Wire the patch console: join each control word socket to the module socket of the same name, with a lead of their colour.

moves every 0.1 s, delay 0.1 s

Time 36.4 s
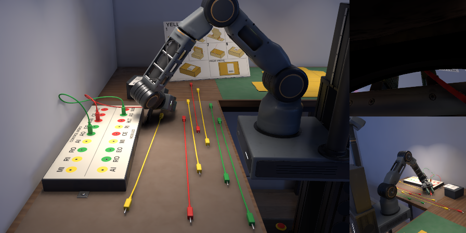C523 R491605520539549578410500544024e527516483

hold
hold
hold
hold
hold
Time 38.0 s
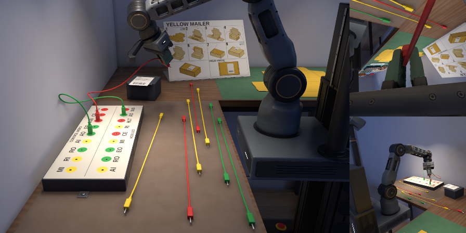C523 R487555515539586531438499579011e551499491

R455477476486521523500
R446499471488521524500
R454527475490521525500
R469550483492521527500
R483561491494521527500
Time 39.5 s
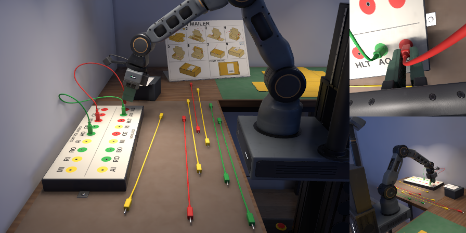C523 R454592501470595500499500600011e543503492

R501500500
R504503500
R507505499
R503504499
R498504500
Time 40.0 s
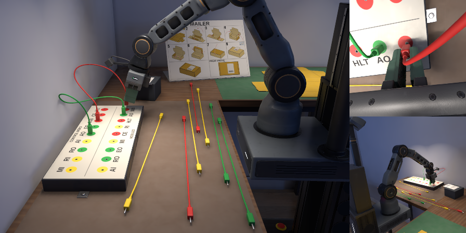C523 R456593501470595500499500600011e544502492

R494504500
R494504500
hold
hold
R498503500
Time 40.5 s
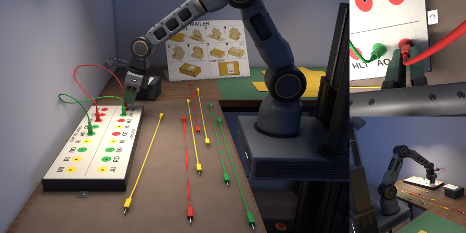C523 R455594501471596500499500600011e542503492

R499505500
hold
hold
hold
hold
R501507500
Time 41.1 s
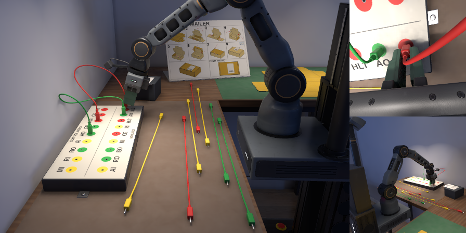C523 R455595501470595500499500600011e542503492

R502511500
R501514499
R500517499500500498500
R499516500
R499512500
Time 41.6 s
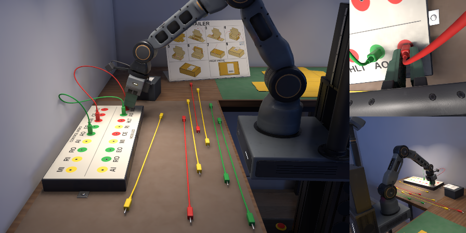C523 R455597501468595500500500600011e542504492

R499506500
R500500500
R500499500
hold
hold
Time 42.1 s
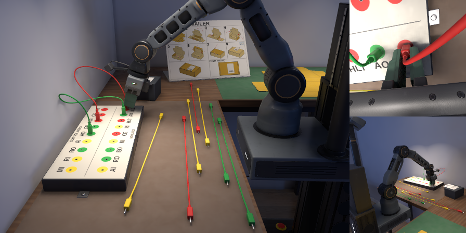C523 R455597501470595500499500600011e542504492

R500499499
hold
hold
R500501500
R500504500500500500510
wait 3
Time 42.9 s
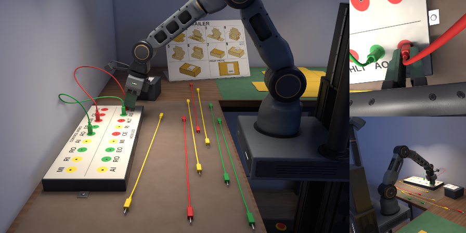C523 R455597501470595500500500600011e542504492

hold
R500500500
R501497500500500500507
R505481500
R510462500
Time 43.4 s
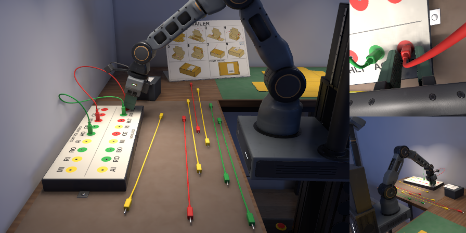C523 R455597501470596500499500600028e544503492

R513449500500498498500
R514446501500494494500
R517455504501486487500
R521465508503479481500
R525480514506476478500
